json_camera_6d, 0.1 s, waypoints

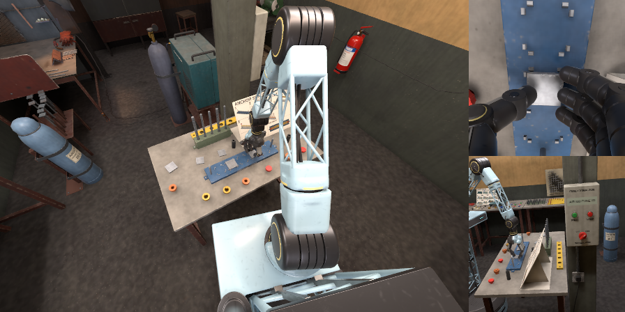R 119 -29 1092, -1 58 82, -46 -73 51, 26, tips 0 -25 175, 30 24 178, 0 24 178, -30 24 178. Camera 929, 0 -58 -82
{"arm": {"position": [0.119, -0.029, 1.092], "rotation": [-0.887, 0.373, -0.273, -0.462, -0.725, 0.511], "gripper": 0.026, "thumb": [0.000, -0.025, 0.175], "index": [0.030, 0.024, 0.178], "middle": [0.000, 0.024, 0.178], "ring": [-0.030, 0.024, 0.178]}}

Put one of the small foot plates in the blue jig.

{"arm": {"position": [0.119, -0.027, 1.095], "rotation": [-0.880, 0.386, -0.276, -0.474, -0.720, 0.507], "gripper": 0.011, "thumb": [0.000, -0.018, 0.172], "index": [0.030, 0.019, 0.177], "middle": [0.000, 0.019, 0.176], "ring": [-0.030, 0.021, 0.177]}}
